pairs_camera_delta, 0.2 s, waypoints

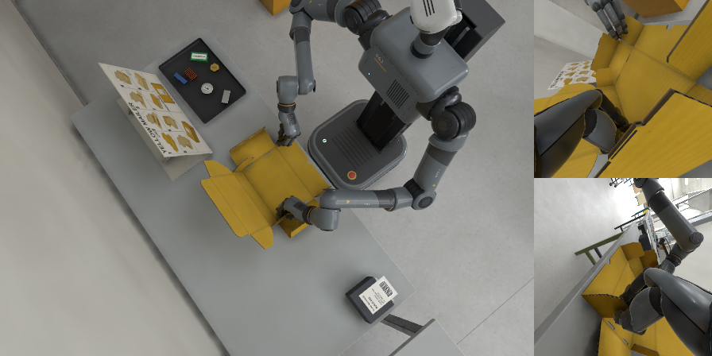R 61 -147 1517, -41 48 78, 55 81 -21, 1, tips 17 33 122, 24 50 124, 6 52 123, -13 51 121. L 73 133 1467, -36 46 81, 62 77 -16, 0, tips 17 -35 123, 24 -49 125, 6 -50 124, -13 -52 121. Base. Camera 1511, 0 -22 -97

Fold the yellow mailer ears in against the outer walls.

R: position x=-1 y=+1 z=+0 rotation rx=+0.1 ry=+0.0 rz=+0.0 grip=-1 thumb thumb_x=+1 thumb_y=+10 thumb_z=-3 index index_x=-1 index_y=-8 index_z=-4 middle middle_x=+0 middle_y=-2 middle_z=-1 ring ring_x=+0 ring_y=-4 ring_z=+0 | L: position x=+0 y=+2 z=+6 rotation rx=+0.3 ry=+0.3 rz=-0.2 thumb thumb_x=+3 thumb_y=-11 thumb_z=-4 index index_x=+0 index_y=+4 index_z=-1 middle middle_x=+0 middle_y=+3 middle_z=-2 ring ring_x=+0 ring_y=+2 ring_z=-1
